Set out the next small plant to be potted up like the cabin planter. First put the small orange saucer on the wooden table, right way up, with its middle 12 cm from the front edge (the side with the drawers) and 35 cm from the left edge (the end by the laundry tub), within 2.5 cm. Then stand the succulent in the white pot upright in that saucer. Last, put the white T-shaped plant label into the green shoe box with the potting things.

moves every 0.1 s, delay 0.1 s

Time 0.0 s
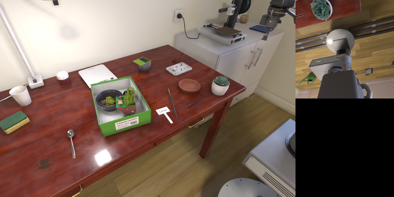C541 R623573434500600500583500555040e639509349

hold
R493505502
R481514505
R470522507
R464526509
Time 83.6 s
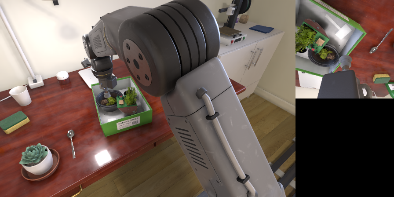C541 R461605377500600500460500408040e504527307

hold
hold
hold
hold
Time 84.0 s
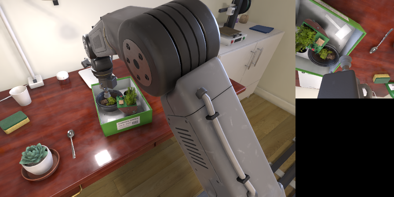C541 R461605377500600500460500408040e504527307

hold
hold
hold
hold
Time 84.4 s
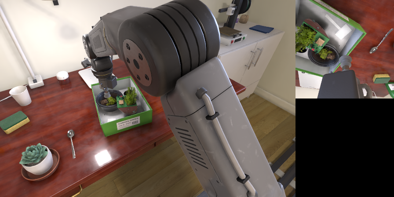C541 R461605377500600500460500408040e504527307

done
